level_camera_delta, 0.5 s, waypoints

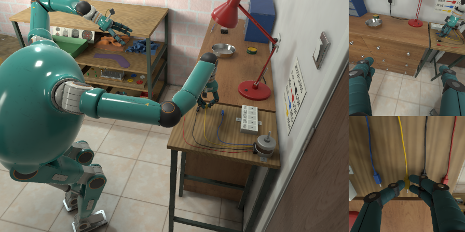R 172 753 992, 8 99 9, -97 6 22, 7, tips 0 -12 145, 12 12 146, -12 12 146. L -230 580 1315, 83 55 -7, -7 -3 -100, 126, tips 0 75 145, 12 -74 147, -12 -74 147. Base. Camera 797, 2 64 77, 100 -3 0

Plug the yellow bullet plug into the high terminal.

R501488499490489496493t500522488i500482491m500482492 L500500500 B500500500
